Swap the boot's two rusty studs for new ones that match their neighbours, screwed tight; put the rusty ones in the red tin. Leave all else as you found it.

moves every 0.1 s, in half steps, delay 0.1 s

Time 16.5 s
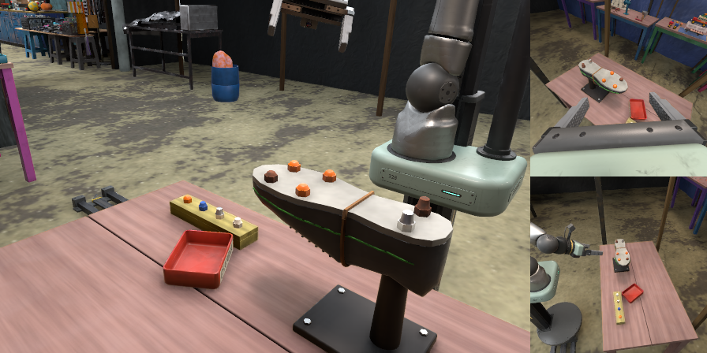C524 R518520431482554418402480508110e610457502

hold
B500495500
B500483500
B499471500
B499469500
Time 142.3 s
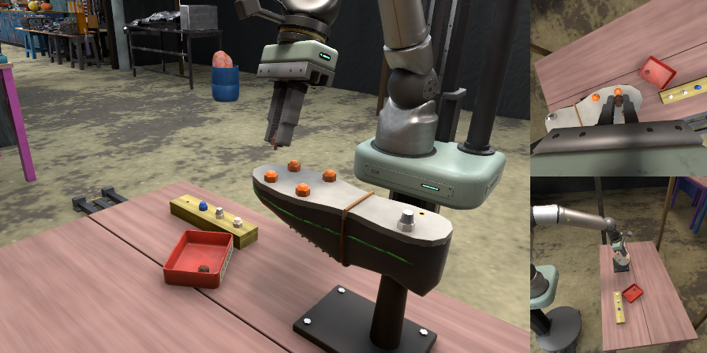C524 R498553391476592470453516587015e554468482

R423558548497526493500
R433570542495524489500
R442582533492520486500e451530497
R448588531487518486500
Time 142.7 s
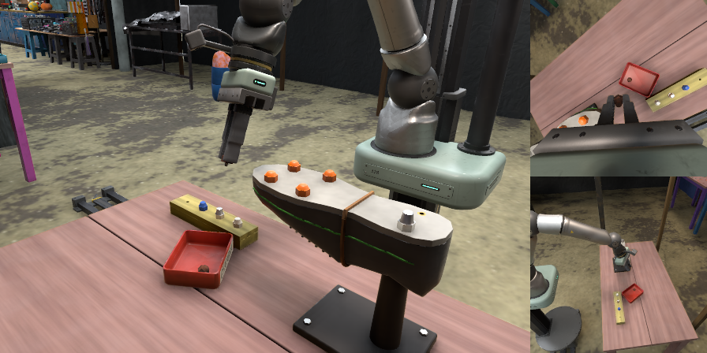C524 R482568400479593471471523593015e544473482

R457586527486518488500
R462580523487514490500
R470570517490510491500
R479558513495508493500
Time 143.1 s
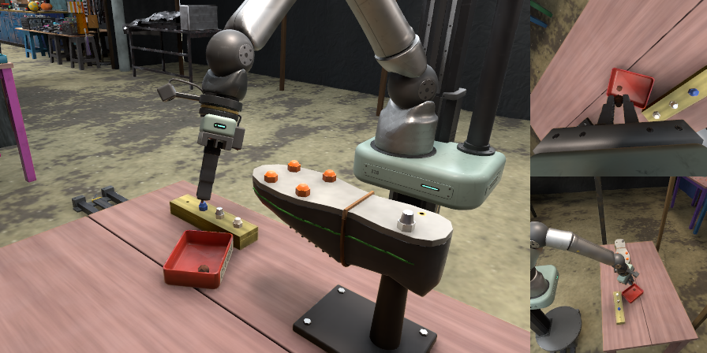C524 R475584405483592465482532593015e532481484

R490542507498506496500
R496528502
R499518503
hold
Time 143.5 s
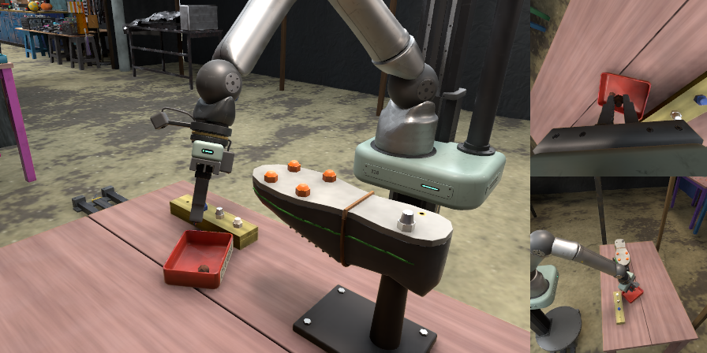C524 R472593406484592464486534593015e528485483

hold
hold
R499518494
R498538490
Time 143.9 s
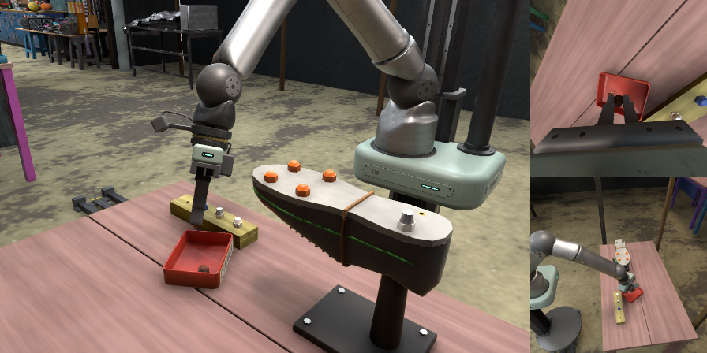C524 R472594406484592464486534593015e528486483

R497546488
R497544488
R498542494
R499536498
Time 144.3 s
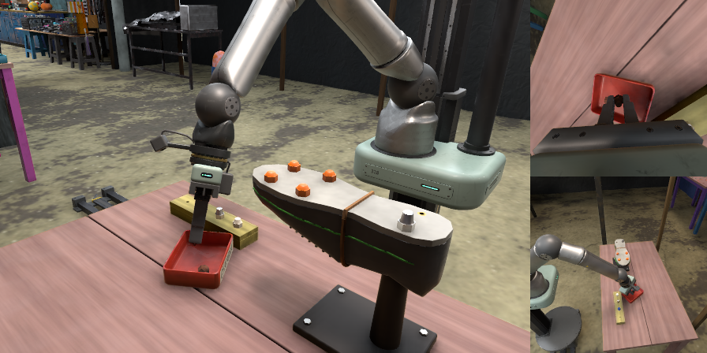C524 R472604404484592464486534593015e524492479

R502524499
R502516499
R500508500
hold
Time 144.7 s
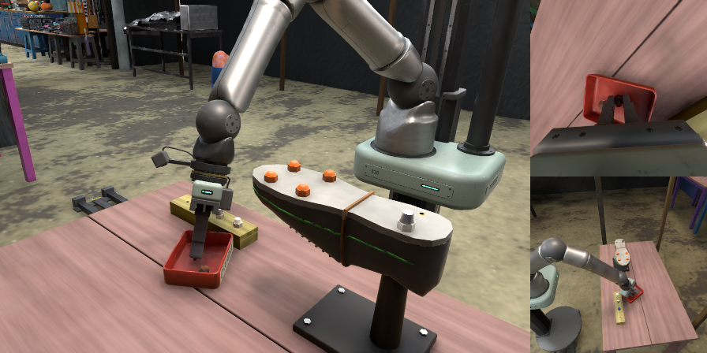C524 R472608404484592464486534593015e522494478

hold
hold
R500500500500500500512
hold
hold
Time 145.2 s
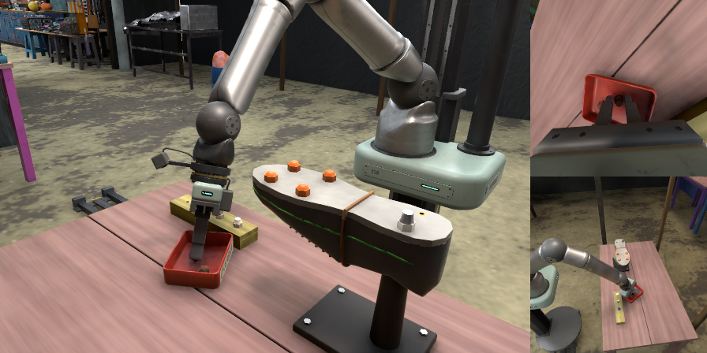C524 R472608403484592464486534593027e522494478

hold
R501488502
R501468502
R503452518504506500500
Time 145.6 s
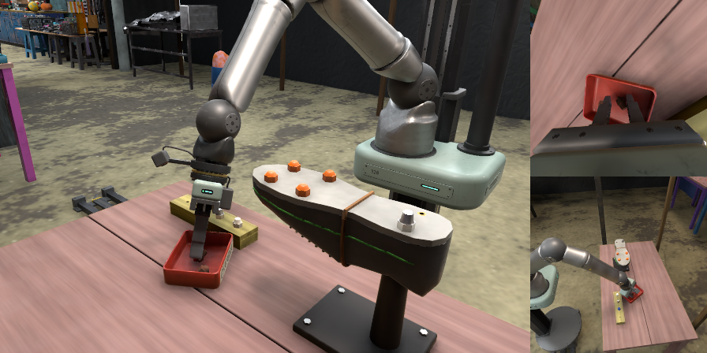C524 R472604404484592464487534593027e524492479

R513446545514516496500
R520452568524526490500
R524470581529530481500
R523486579529528477500
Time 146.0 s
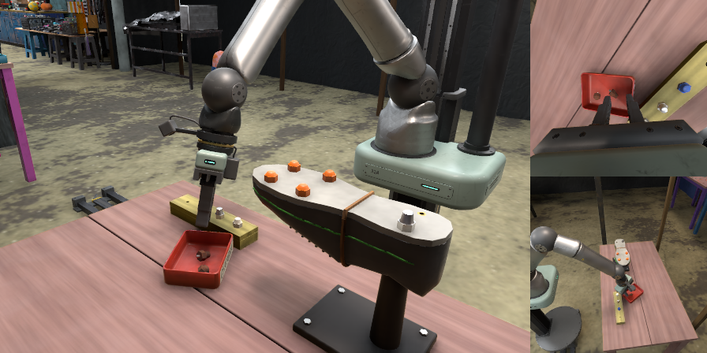C524 R476595417486597481504520598027e533482479

R518492568527522477500e511494489
R516498554522516480500
R514504544515512485500
R509512535509508492500
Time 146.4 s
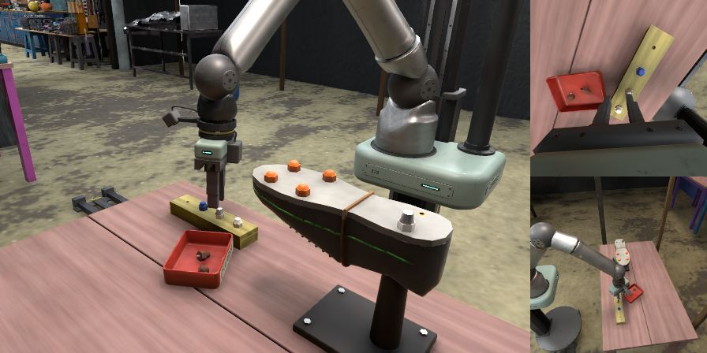C524 R479595430499600498520502598027e535481478

R505516517
R503512507
hold
hold
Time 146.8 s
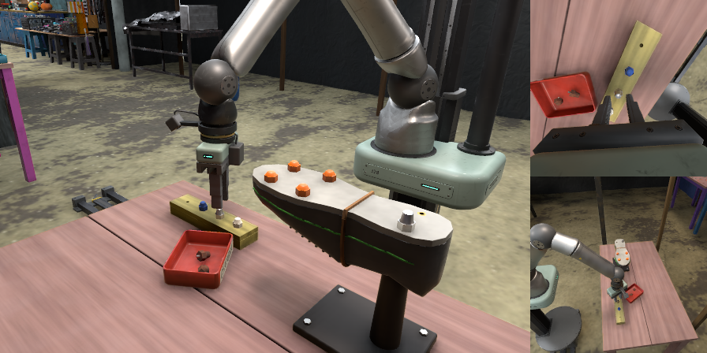C524 R480597432500600499521501598027e534482478

hold
R499514498
R499526498500498500500
R500528500
R500524500
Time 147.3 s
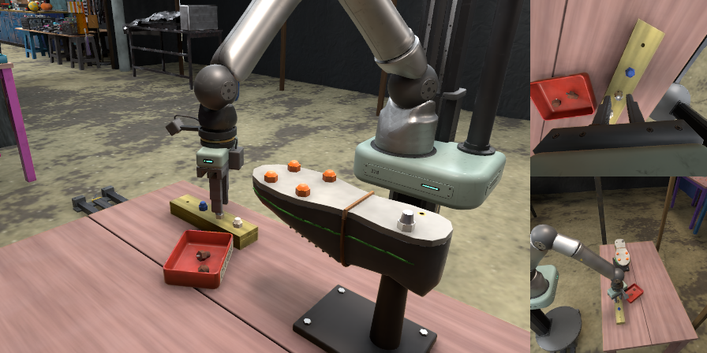C524 R480601432500600500520500598027e532484477

R500520500
R500514500
R500506500
R500502500
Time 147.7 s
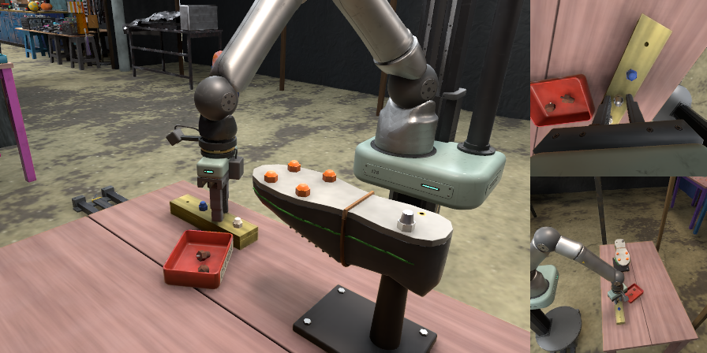C524 R480604432500600499520500598027e531485476

hold
hold
R500500500500500500473
hold
hold
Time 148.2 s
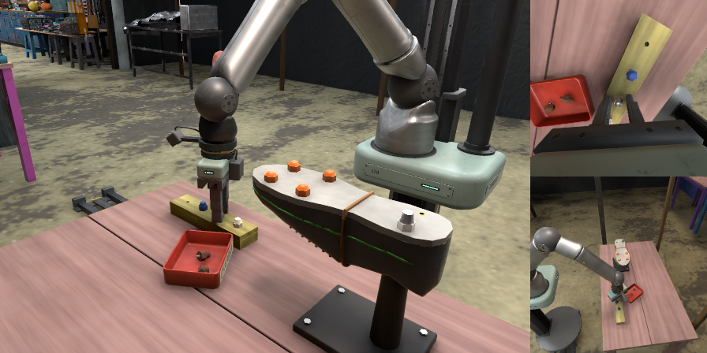C524 R480604432500600499520501598015e531485476

hold
R500496500
R502476499500498500500
R507454497500496500500
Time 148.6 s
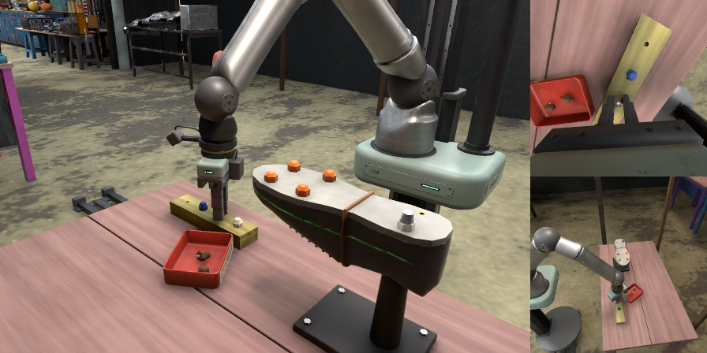C524 R480602432500600499519501598015e532484477

R532440488498488505500
R560436479493476509500
R580442468489468515500
R585452459487464521500
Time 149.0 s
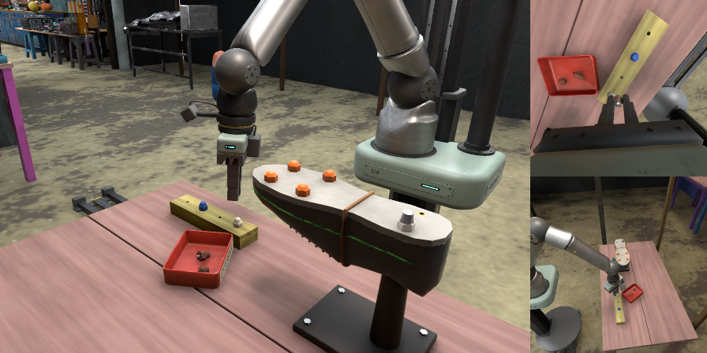C524 R492589428493600494503506600015e544473481

R586456448483460522500
R583454439483458522500
R578452432487456521500
R575452427490452517500
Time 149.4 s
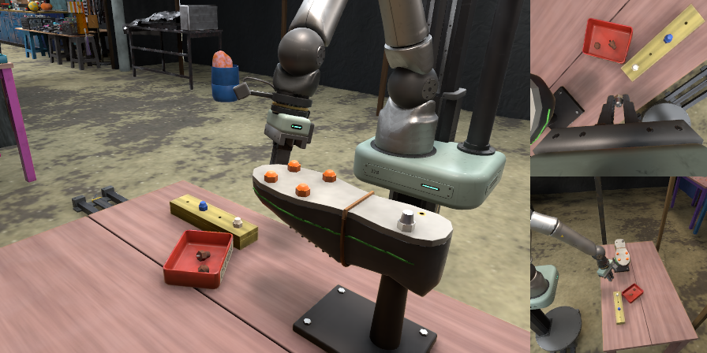C524 R510579415480596479470515594015e560465485

R572452424497452512500
R570452424503452507500
R570454424506452504500
R568454425512452502500
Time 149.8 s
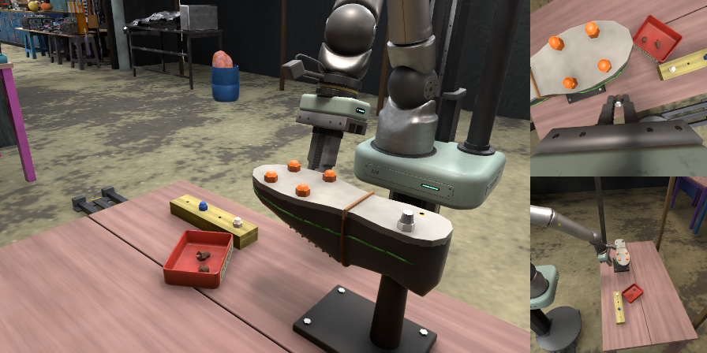C524 R526568398483595472437511577015e565463484

R565454422519454498500
R562454421524456494500
R557456419527460491500
R549458416527462491500e469550413
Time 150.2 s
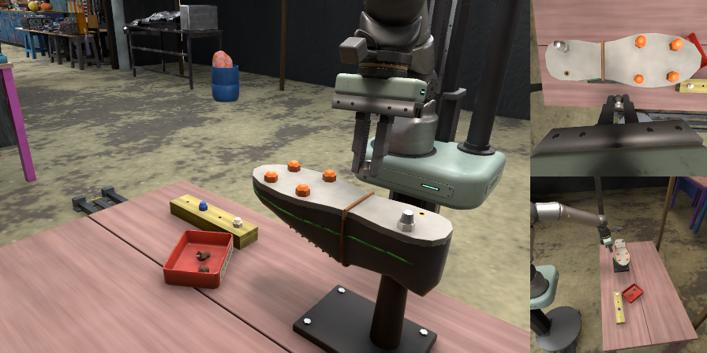C524 R540558381494599485415503552015e559469473

R537464414523466492500
R529472420519472494500
R520492435512480497500
R513512453504486500500
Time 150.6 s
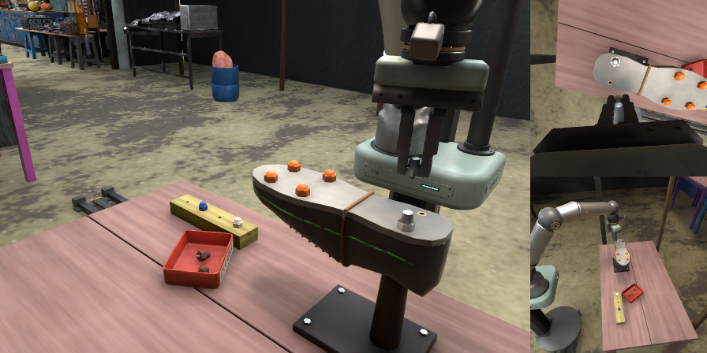C524 R547552364500600499405501532015e555482454

R506520473
R502522488
R501512497500500500500
hold
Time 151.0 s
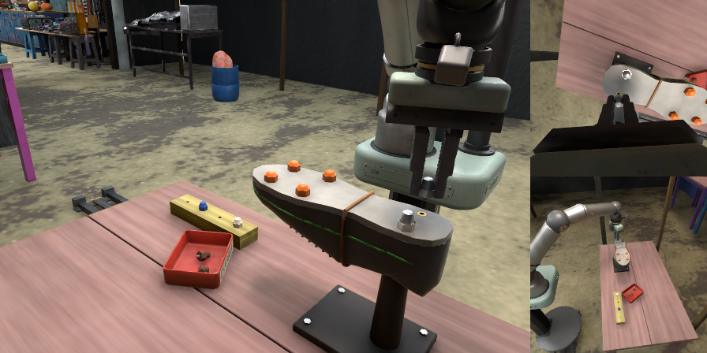C524 R548556360500600500404500529015e555485450

hold
hold
R499508503
R499518503
R499522503
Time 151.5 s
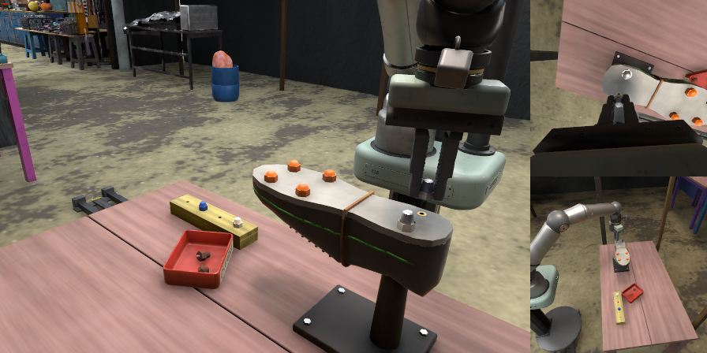C524 R548557360500600500404500529015e555485450

R500520500
R500514500
R500508500
hold
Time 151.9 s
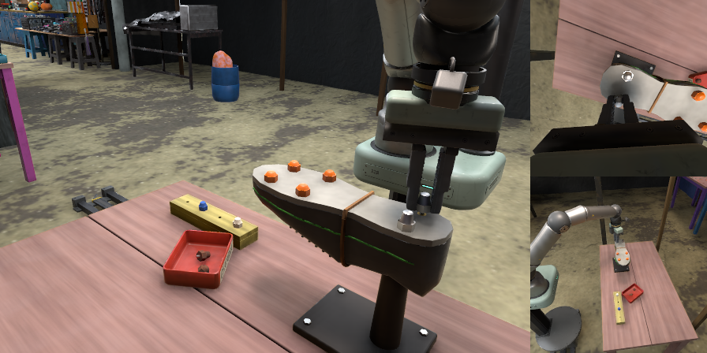C524 R548561360500600500404500529015e554486449

R498502501
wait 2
R500502500500546500500
R499502498500594500500
R499502498500610500500
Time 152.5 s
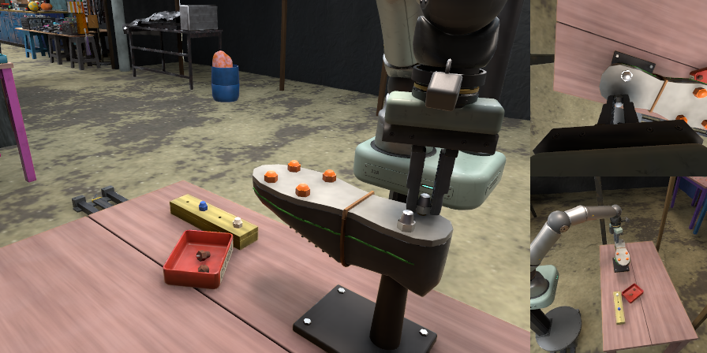C524 R548561360500600500414500551015e557485449

R499502498500610500500
R499502498500610500500
R499502498500610500500
R499502498500610500500
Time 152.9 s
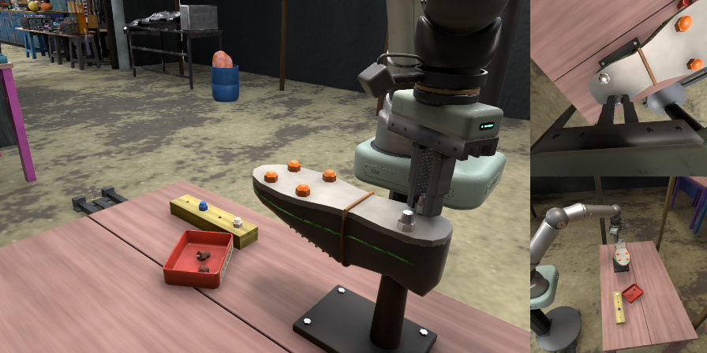C524 R548561360500600500481500598015e562483448

R499502498499610498500
R497502499499608498500
R497502499500608500500
R497502499500610500500
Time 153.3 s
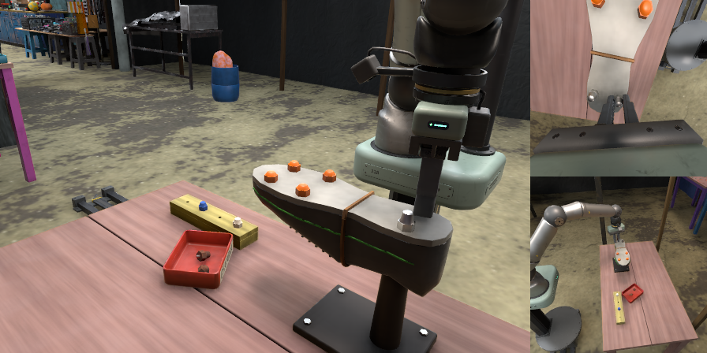C524 R548561360500600500568500573015e567482446

R497502499500610500500
R497502499500610500500
R498502501500610500500
R498502501500610500500
